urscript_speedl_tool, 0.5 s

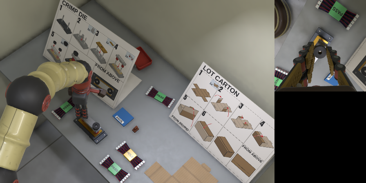R -121 1603 865, 0 100 0, 15 0 99, 26. Base. Camera 2489, 5 86 51, 100 -6 0

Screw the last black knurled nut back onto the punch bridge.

speedl(in_tool([0.000, 0.002, 0.019, 0.00, 0.00, 0.00]), a=5)
rq_move(223)
set_base([0.000, 0.000, 0.000])
